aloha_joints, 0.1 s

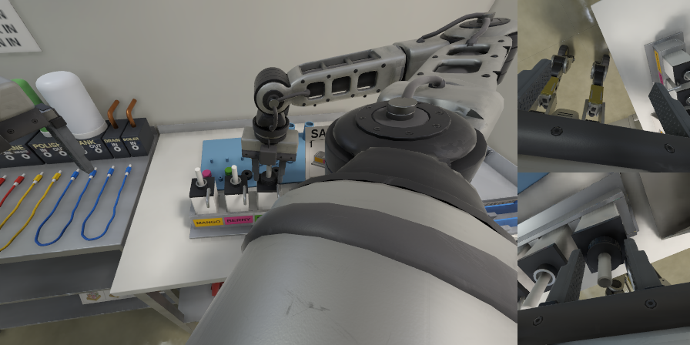R joints 77 108 -90 138 -97 79 98, 232 -387 166, 0 0 -100, -92 -38 0, 45. L joints 117 -1 -99 80 -62 87 -103, 396 -78 335, 0 0 -100, 0 -100 0, 110. Torso joints 463. Base. Head -61 46. Camera 80 -70 537, 34 -61 -72, -87 -49 0
[2.046, -0.010, -1.724, 1.392, -1.075, 1.514, -1.790, 1.00, 1.348, 1.888, -1.574, 2.401, -1.685, 1.375, 1.702, 0.41, 0.463, 0.000, 0.000, 0.000, -1.057, 0.798]

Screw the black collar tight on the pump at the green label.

[2.047, -0.010, -1.724, 1.392, -1.075, 1.514, -1.790, 1.00, 1.348, 1.887, -1.574, 2.401, -1.684, 1.375, 1.702, 0.45, 0.463, 0.000, 0.000, 0.000, -1.057, 0.798]
